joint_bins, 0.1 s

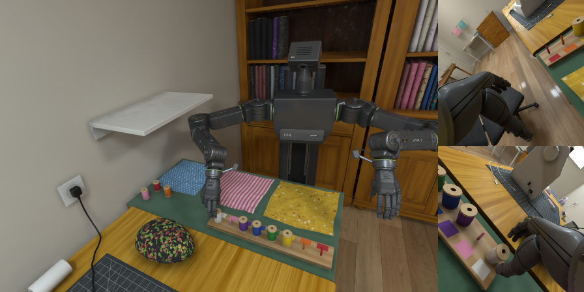R joints 82 62 -85 101 61 -60 45, 583 -298 76, 0 0 -100, 100 1 0, 54, tips 12 6 105, 20 72 105, 6 72 106, -8 34 55, -18 33 50. L joints 75 60 -69 119 57 -80 57, 522 224 124, 0 0 -100, -100 0 0, 81, tips 13 10 103, 18 -89 104, 3 -90 105, -11 -90 102, -24 -88 86. Torso joints 563. Base. Camera 1212 -50 673, -85 -29 -45, -28 96 -9

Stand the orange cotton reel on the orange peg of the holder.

128 136 130 131 131 128 124 170 128 128 128 128 128 128 128 128 128 128 128 128 128 128 128 128 128 128 128 128 128 128 255 128 128 128 128 128 128 128 128 128 128 128 128 128 128 128 128 128 128 128
